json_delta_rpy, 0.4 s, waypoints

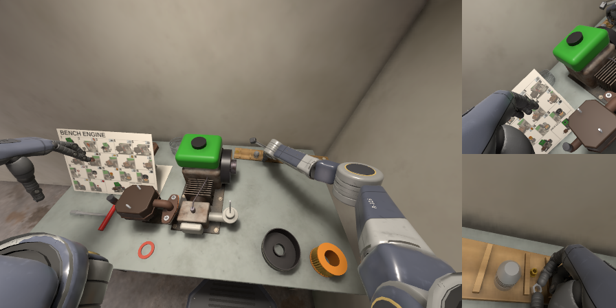R 704 -137 14, 8 16 -98, 91 -42 0, 2, tips 18 34 106, 18 58 108, 7 44 67, -10 41 59, -22 40 54. L 298 435 362, 0 0 -100, -98 17 0, 96, tips 15 12 123, 21 -106 124, 4 -106 125, -13 -107 122, -28 -104 102. Base. Head 5 47. Camera 113 8 674, 68 5 -73, 8 -100 0

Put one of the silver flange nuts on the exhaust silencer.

{"right": {"position": {"x": -11.6, "y": 19.1, "z": 70.0}, "rotation": {"roll": -0.1, "pitch": 0.0, "yaw": 6.6}, "grip": 0.00, "thumb": {"thumb_x": 0.0, "thumb_y": 1.2, "thumb_z": -1.2}, "index": {"index_x": 0.3, "index_y": -2.8, "index_z": -1.3}, "middle": {"middle_x": -0.1, "middle_y": 0.0, "middle_z": 0.4}, "ring": {"ring_x": 0.0, "ring_y": 0.6, "ring_z": 1.1}, "little": {"little_x": 0.3, "little_y": 0.2, "little_z": -0.3}}, "left": {"position": {"x": -0.7, "y": 0.0, "z": 1.0}, "rotation": {"roll": -0.2, "pitch": 0.0, "yaw": 0.0}}, "base": {"forward": 0.2, "left": -0.3, "turn_left": 0.0}}
